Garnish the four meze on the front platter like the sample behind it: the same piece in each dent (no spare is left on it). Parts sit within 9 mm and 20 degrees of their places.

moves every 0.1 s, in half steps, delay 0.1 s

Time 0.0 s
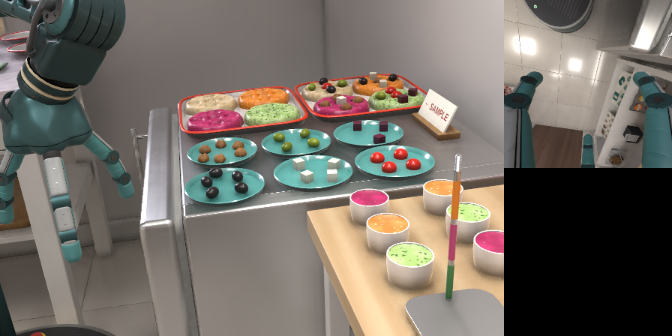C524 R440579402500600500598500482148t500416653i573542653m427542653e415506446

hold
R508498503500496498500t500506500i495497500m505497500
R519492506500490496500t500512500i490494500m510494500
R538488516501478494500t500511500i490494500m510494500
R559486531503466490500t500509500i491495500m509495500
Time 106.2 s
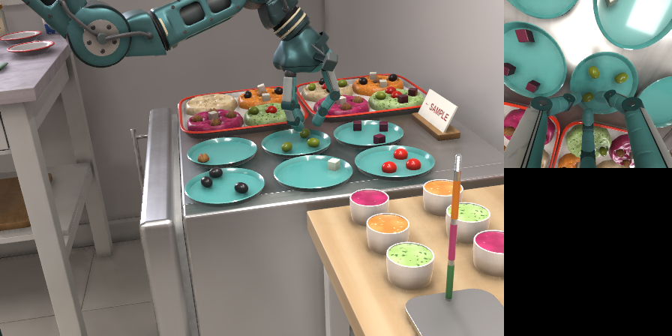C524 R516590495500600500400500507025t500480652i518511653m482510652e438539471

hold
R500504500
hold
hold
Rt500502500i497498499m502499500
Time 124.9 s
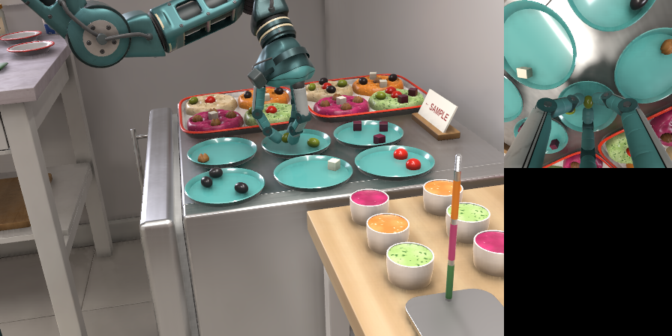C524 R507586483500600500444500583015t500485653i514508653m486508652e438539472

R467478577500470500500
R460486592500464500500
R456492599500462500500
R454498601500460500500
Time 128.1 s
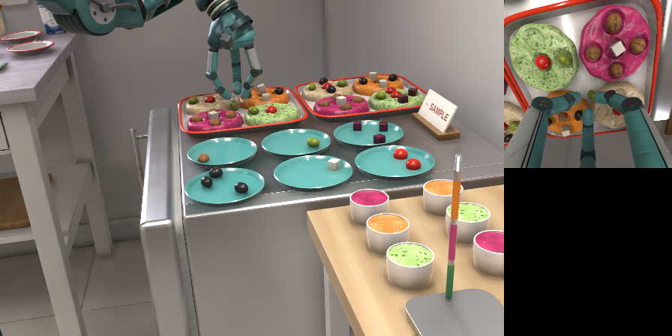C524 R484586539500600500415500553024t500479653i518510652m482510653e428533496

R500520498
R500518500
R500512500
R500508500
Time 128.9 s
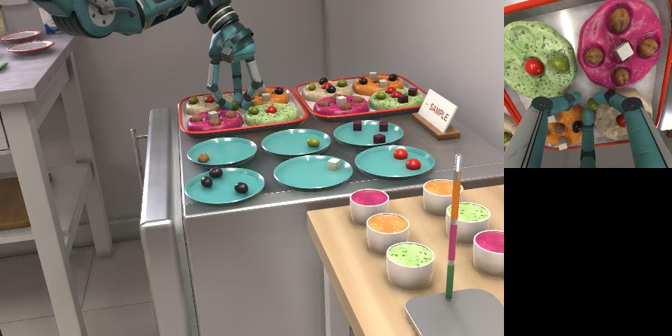C524 R484591539500600500415500553024t500479653i518510652m482510653e428533496

hold
R500500500
R498502500
R498504502
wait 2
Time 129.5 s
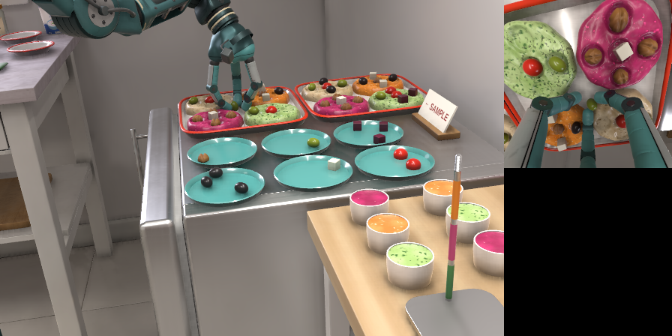C524 R484592539500600500415500553024t500479653i518510652m482510653e428533496

hold
hold
hold
hold
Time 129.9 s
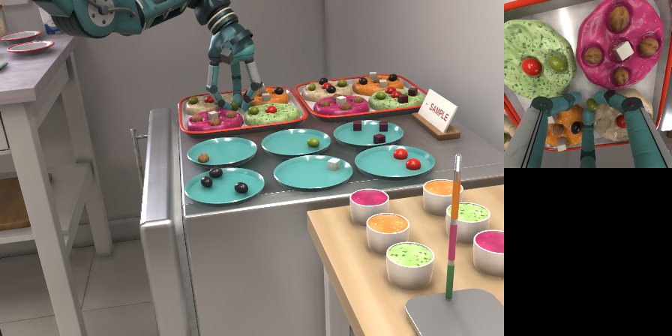C524 R484592539500600500415500553024t500479653i518510653m482510653e428533496

hold
hold
hold
hold
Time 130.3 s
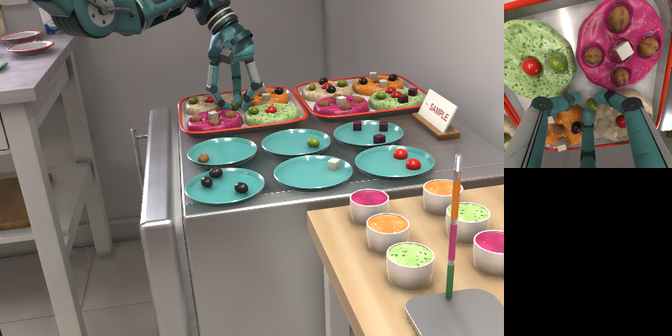C524 R484592539500600500415500553024t500479653i518510652m482510653e428533496

hold
hold
hold
hold
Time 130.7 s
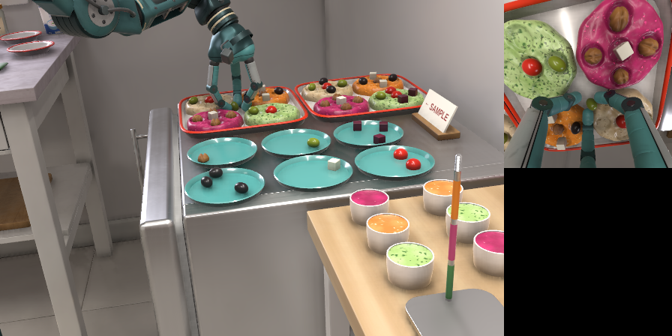C524 R484592539500600500415500553024t500479653i518510652m482510653e428533496

hold
Rt500505500i496498500m504498500
Rt500506500m505497500
Rt500506500i496497500
Rt500506500i499500500m501499500
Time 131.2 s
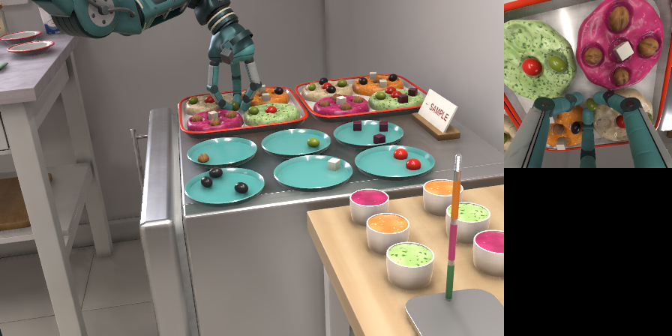C524 R484592539500600500415500553018t500484653i516509653m485509653e428533496

Rt500506499m500500499
Rt500506499
Rt500505500
Rt500500499i497498499m503499499
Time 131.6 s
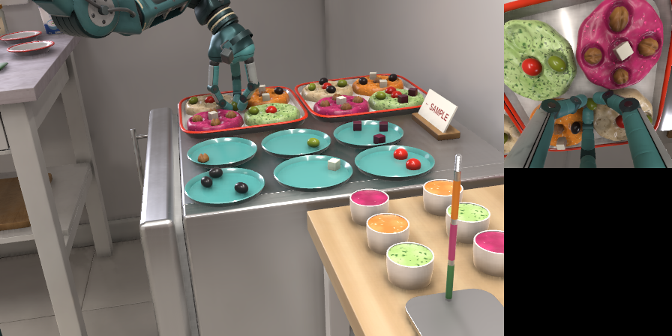C524 R484592539500600500415500553014t500490652i516509653m485509653e428533496

Rt500502498i494496497m506497497
hold
R500498500t500503499m506497498
R502492498
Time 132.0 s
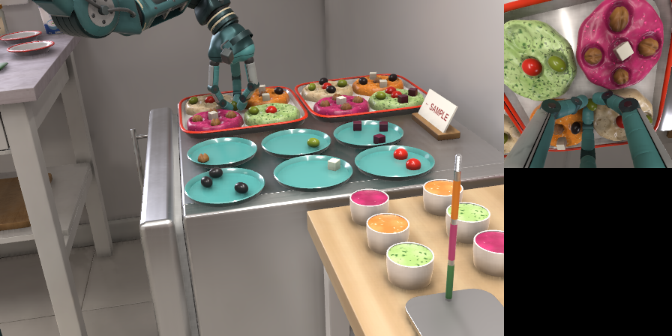C524 R484592539500600500415500553012t500491652i515508653m486508652e428533496

R503488496
hold
hold
hold
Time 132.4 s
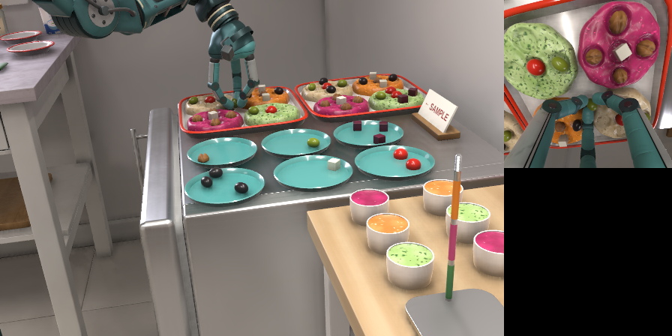C524 R484590539500600500415500553012t500491652i515508653m486508653e428533496

R500480500
R502462498
R509462487500498500500
R516476472
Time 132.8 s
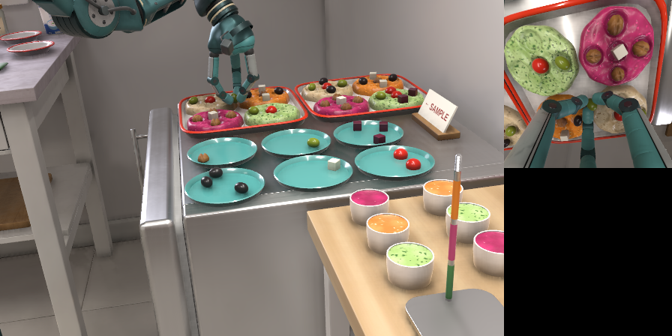C524 R485585538500600500415500552012t500491652i515508653m486508653e428533496

R526484450500496502500
R535488434500496500500
R542492419500494500500
R546496413500494500500
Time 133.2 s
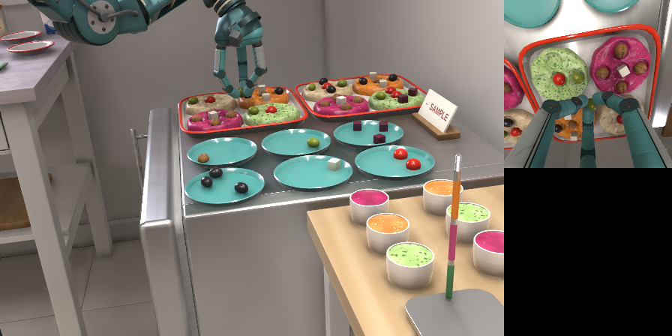C524 R491582527500600500413500550012t500491652i515508653m486508653e430537488

R546498411500494500500
R548500412498494500500
R546502411498494500500
R548502414500494500500
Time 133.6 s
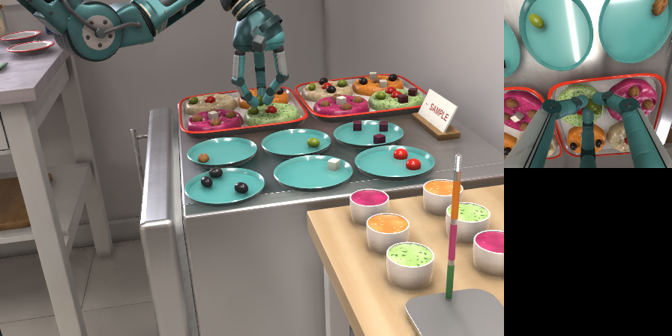C524 R501582508500600500411500546012t500491652i515508653m486508653e433540478

R542506419500494500500
R539508428500494498500
R527514446
R517520465500498500500
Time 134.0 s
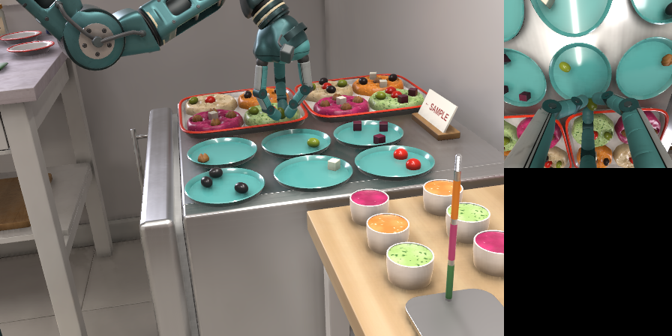C524 R509583492500600500409500542012t500491652i515508653m486508653e435541471

R509530483498498500500
R503538496
R500534502
R500522500
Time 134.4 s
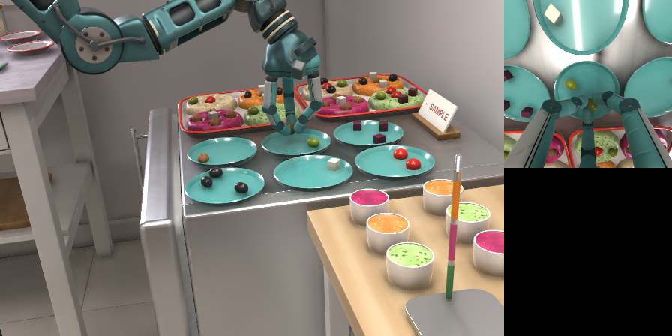C524 R511590489500600500409500541012t500491652i515508653m486508653e435541470

R500510500
hold
hold
hold
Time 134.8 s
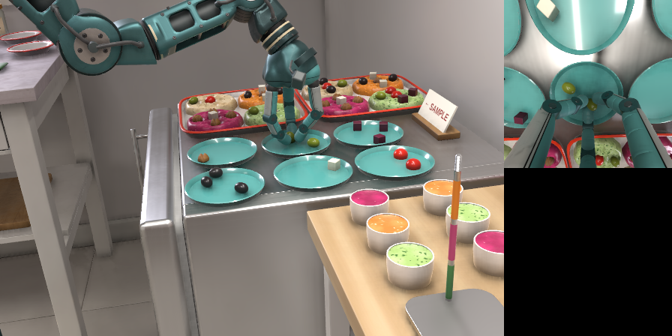C524 R511592489500600500409500541012t500491652i515508653m486508653e435542470

R500502500t500501499i498499499m503499499
Rt500499500i499500500m501500500
R498502498i501500500m499500500
R498500498502500500500t500498500i501501500m498501500
R500486500t500498500i502501500m498501500
